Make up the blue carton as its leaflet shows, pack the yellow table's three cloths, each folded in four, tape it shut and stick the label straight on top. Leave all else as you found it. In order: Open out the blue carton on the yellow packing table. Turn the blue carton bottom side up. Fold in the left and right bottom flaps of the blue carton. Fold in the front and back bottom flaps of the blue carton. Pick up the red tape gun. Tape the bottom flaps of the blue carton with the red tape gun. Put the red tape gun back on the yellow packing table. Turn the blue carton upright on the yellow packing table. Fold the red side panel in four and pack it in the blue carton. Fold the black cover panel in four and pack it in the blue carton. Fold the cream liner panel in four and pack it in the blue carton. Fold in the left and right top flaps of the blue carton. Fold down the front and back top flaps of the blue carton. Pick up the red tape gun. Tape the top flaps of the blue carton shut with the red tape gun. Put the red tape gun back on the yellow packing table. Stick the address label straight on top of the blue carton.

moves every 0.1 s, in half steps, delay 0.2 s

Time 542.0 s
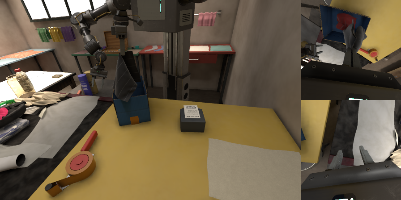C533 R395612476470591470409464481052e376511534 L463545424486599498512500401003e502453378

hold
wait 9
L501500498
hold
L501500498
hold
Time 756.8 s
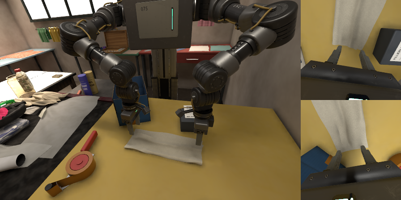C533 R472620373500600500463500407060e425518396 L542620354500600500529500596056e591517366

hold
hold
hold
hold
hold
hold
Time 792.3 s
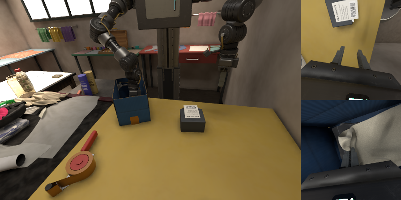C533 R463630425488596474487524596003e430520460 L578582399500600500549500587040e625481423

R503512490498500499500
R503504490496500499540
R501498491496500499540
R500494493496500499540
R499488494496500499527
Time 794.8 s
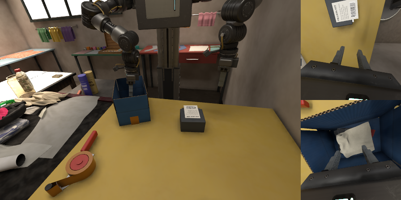C533 R462604432485599495487503599066e427502456 L578582399500600500549500587040e625481423

hold
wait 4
R500488503498500499474 L465500507500492503540
R498478506 L431500514500486507540
R497472508 L411498518499482509540
R497474508498500499500 L411498518500482507540
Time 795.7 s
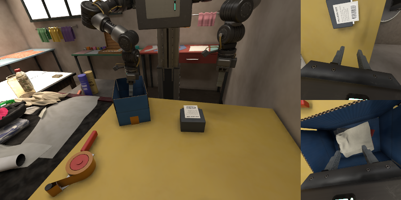C533 R463602433485599494487504599052e426500456 L572582400498600500545501589041e621482421

R499474509 L411498518501482508530
R499474509 L414500517500482510500e450506484
R500474507499500502500 L414500517500482510500
R500474507497500500500 L414498517500482507500
R499474509 L412498516500482507500
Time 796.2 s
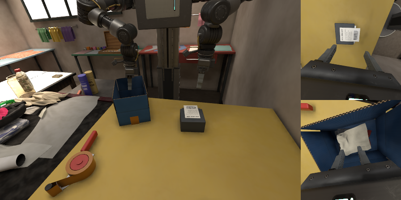C533 R462595435485599493487505599040e424496456 L549582404491600499530504595086e609485417

R499472509 L412498516499482509500
R499474509e500470497 L414500517500482510500
R497476510498500499460e496466499 L415500515500482510525
R492484529491500496500 L418502515500484510500
R482492549486498492500 L418506515503488510500
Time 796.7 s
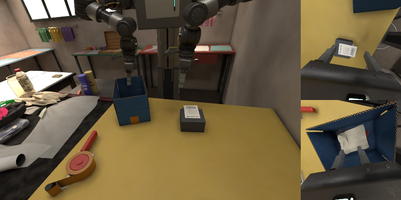C533 R462589437486599491487507599040e422489456 L527582408484599497513506599086e594489415

R475498563483498490500 L418510515503490510500e443514501
R473500565483498490500 L416508514502490511500e449516503
R476500561481498492500 L419508513502488511500e452520505
R479500561481498492500 L422510513502488511500
R481498560483498490500 L423508511502488511500
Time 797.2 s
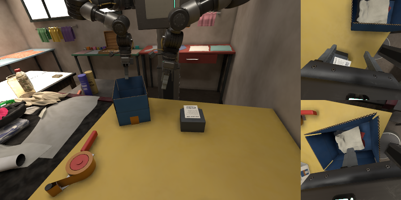C533 R456588451493597477486522596000e408491464 L506584411475597497502504600095e580494415

R479498561483498490500 L422510513502488511500
R476498561483498490500 L417508512502488511500
R476500561481498492500 L418508515503490510500
R480500555484498491500 L429506513503490510500
R486500547486498492500e429544606 L441506510501492508500e459512510
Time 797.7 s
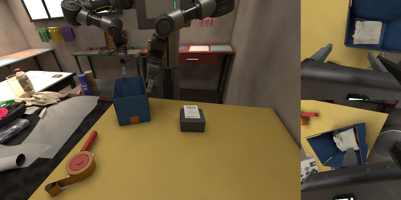C533 R450587468503592460487540591000e392499479 L483587415466594496491501600110e566500418

R488500538487498493500e432522616 L454508506500494507500
R492510521e447522598 L469516505499496504500
R497524505e468536578 L488528506
R502534494498500499500e486548561 L499536504
R503536492e492546556 L502538501
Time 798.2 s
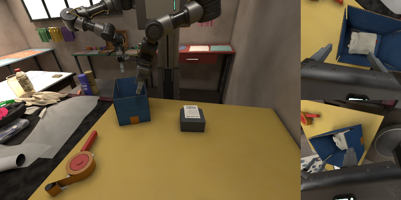C533 R447590474506589454488546588000e378507502 L475590416463593495487500599110e558504421

R503536492e494544550 L500538503
R502534494e499538543 L499534504
R502522497e500526527 L501524506
R501508498e501510513 L500508503
Re499500504
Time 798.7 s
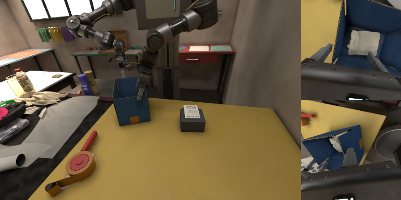C533 R447598473506588454488547588000e377517513 L475599417463593495487500599110e557510423

hold
hold
hold
R501498491 L499498509
R503498482 L497498518
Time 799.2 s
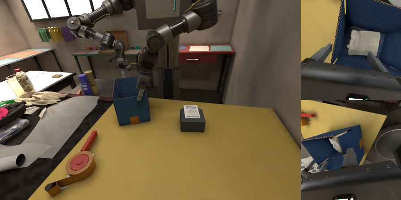C533 R447599473506588454488547588000e377517513 L475599417463593495487500599110e557510423

R504500478 L498500520
R505502476 L498500520501500498500
R503502475 L498500523502500497500
R502502477 L496500522
R504502478 L495502524501500496500
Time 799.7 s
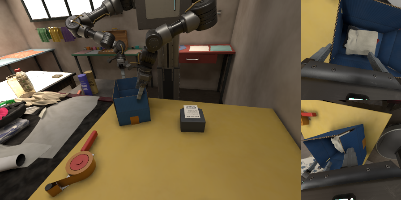C533 R448599467506588454488547588000e379515507 L474599422464593495487500599110e556510423

R505502476 L495502524
R504504474 L495502524501500496500
R506506475 L496504522502500494500
R506508477 L496506522
R505508479 L496506522503502495500
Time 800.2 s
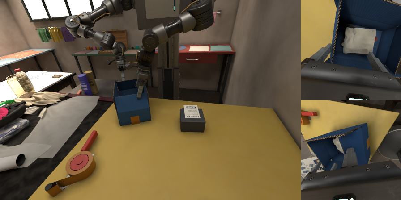C533 R448600462506589454488546588000e381515502 L474600427468595495486501599110e553511425

R505508476 L496506522502502494500
R506510477 L495508521502500494500
R506512482 L496508516502500494500
R502516487 L498508513
R503518490 L499508512502502497500
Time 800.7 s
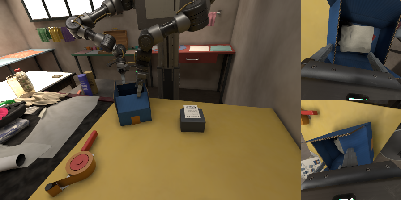C533 R449603457506589454488547588000e383517500 L473601431473596495486501599110e548511427

R503520492 L499508512
R502520494 L499508512502500497500
R501520496 L497508510502500497500
R500516497 L499506509
hold
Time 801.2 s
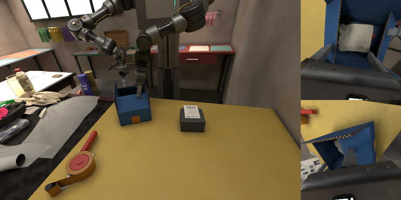C533 R450607455506588453489547587000e384520500 L473603433476597496486501599110e546512429

hold
hold
hold
R499510504 L498508506502500497500
R499516504 L499512509
R498520506 L499512512502500497500
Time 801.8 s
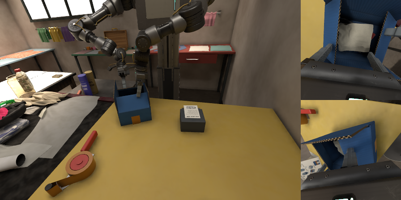C533 R450608455506588453489547587000e384520501 L473603433477597496487501599110e545512429

R498520506 L499512509502500497500
R498520506 L499512509503500495500
R500522507 L499514509503500495500
R499518509 L499516509503500495500
R499514509 L499518509502500494500
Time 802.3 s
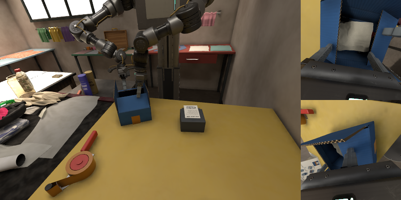C533 R450611455506588453489548587000e384523502 L472606435480598497486500599110e542513431

R499512509 L500518507502500494500
R497514510 L500520507
R497514510 L500520507503500495500
R497514510 L500520507502500494500
L501518506
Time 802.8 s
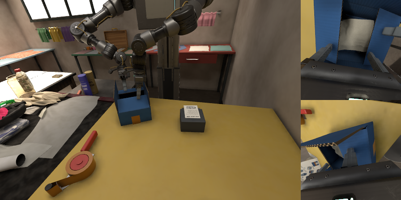C533 R450613456507588453489548587000e384524504 L472610437484599498487500599110e538515434

L500520503501500498500e493502507
R500508507 L502520501501500498500e493502507
L502518501502500497500e490508510
L502518501
R498506506 L502520501
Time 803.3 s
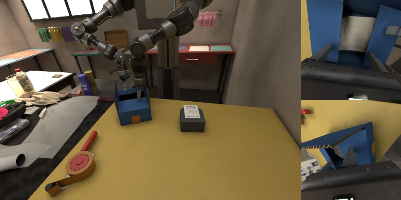C533 R450614457506588453489548587000e384525504 L472614438487599498487500599110e535517437

hold
hold
hold
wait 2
R499478509 L501506498
R496458516 L501508498
